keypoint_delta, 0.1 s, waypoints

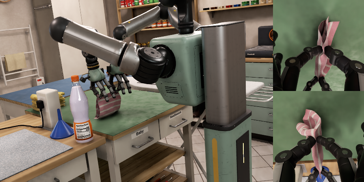R -147 359 1530, -9 99 -9, 73 0 -68, 0, tips 0 -14 146, 23 80 144, 0 3 148, -23 80 144. L -223 359 1443, 8 99 9, -73 0 68, 0, tips 0 19 144, 23 -78 145, 0 1 145, -23 -77 145. Base. Camera 1347, -2 24 97, 99 10 0

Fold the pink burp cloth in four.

R530520479497500505503500499t500507497i500500500m500489495r500500500 L530520481503500495497500501t500489496i500500500m500515492r500499500 B501500500
